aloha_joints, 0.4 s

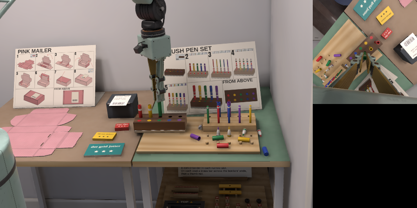R joints 28 51 98 0 31 -155, 748 -381 932, 0 0 -100, 80 60 0, 12. Torso joints 252. Base. Camera -761 -641 1519, 91 16 -38, 14 -99 -9
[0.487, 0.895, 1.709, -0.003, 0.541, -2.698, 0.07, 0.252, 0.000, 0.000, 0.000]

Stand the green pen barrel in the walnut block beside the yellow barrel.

[0.488, 0.908, 1.710, -0.003, 0.526, -2.699, 0.00, 0.252, 0.000, 0.000, 0.000]
